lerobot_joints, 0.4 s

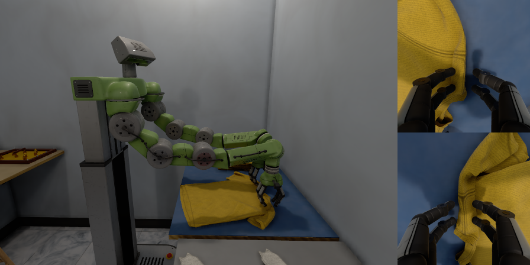R joints -9 44 28 27 138 122 -33, 673 -109 30, 0 0 -100, -100 0 0, 32, tips 18 -24 147, 18 24 147, -18 24 147, -18 -24 147. L joints -10 51 14 33 138 122 -12, 680 89 28, 0 0 -100, 94 33 0, 31, tips 18 24 146, 18 -23 147, -18 -24 146, -18 24 146. Torso joints 606. Base. Camera 380 -940 563, -3 97 -24, 100 3 -1
{"right_j1.pos": -8.6, "right_j2.pos": 44.1, "right_j3.pos": 27.7, "right_j4.pos": 26.9, "right_j5.pos": 138.0, "right_j6.pos": 121.8, "right_j7.pos": -33.2, "right_grip.pos": 25, "right_thumb_x.pos": 18.5, "right_thumb_y.pos": -23.8, "right_thumb_z.pos": 146.5, "right_index_x.pos": 18.4, "right_index_y.pos": 23.9, "right_index_z.pos": 146.8, "right_middle_x.pos": -18.4, "right_middle_y.pos": 23.8, "right_middle_z.pos": 146.9, "right_ring_x.pos": -18.4, "right_ring_y.pos": -23.9, "right_ring_z.pos": 146.8, "left_j1.pos": -10.4, "left_j2.pos": 51.3, "left_j3.pos": 14.5, "left_j4.pos": 32.9, "left_j5.pos": 137.8, "left_j6.pos": 122.3, "left_j7.pos": -12.3, "left_grip.pos": 25, "left_thumb_x.pos": 18.2, "left_thumb_y.pos": 23.7, "left_thumb_z.pos": 146.2, "left_index_x.pos": 18.4, "left_index_y.pos": -23.4, "left_index_z.pos": 146.6, "left_middle_x.pos": -18.4, "left_middle_y.pos": -23.9, "left_middle_z.pos": 146.5, "left_ring_x.pos": -18.4, "left_ring_y.pos": 23.9, "left_ring_z.pos": 146.5, "t1.pos": 606.3, "forward.pos": 0.0, "left.pos": 0.0, "turn_left.pos": 0.0}

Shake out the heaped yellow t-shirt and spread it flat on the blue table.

{"right_j1.pos": -8.6, "right_j2.pos": 44.3, "right_j3.pos": 27.3, "right_j4.pos": 26.8, "right_j5.pos": 138.2, "right_j6.pos": 121.5, "right_j7.pos": -33.0, "right_grip.pos": 14, "right_thumb_x.pos": 18.5, "right_thumb_y.pos": -15.3, "right_thumb_z.pos": 146.5, "right_index_x.pos": 18.4, "right_index_y.pos": 16.0, "right_index_z.pos": 146.8, "right_middle_x.pos": -18.4, "right_middle_y.pos": 14.4, "right_middle_z.pos": 147.0, "right_ring_x.pos": -18.4, "right_ring_y.pos": -15.0, "right_ring_z.pos": 146.8, "left_j1.pos": -10.4, "left_j2.pos": 51.2, "left_j3.pos": 13.9, "left_j4.pos": 33.1, "left_j5.pos": 138.3, "left_j6.pos": 121.4, "left_j7.pos": -11.8, "left_grip.pos": 15, "left_thumb_x.pos": 18.2, "left_thumb_y.pos": 17.0, "left_thumb_z.pos": 146.2, "left_index_x.pos": 18.4, "left_index_y.pos": -15.6, "left_index_z.pos": 146.6, "left_middle_x.pos": -18.4, "left_middle_y.pos": -16.0, "left_middle_z.pos": 146.5, "left_ring_x.pos": -18.4, "left_ring_y.pos": 16.0, "left_ring_z.pos": 146.5, "t1.pos": 606.3, "forward.pos": 0.1, "left.pos": 0.0, "turn_left.pos": 0.0}
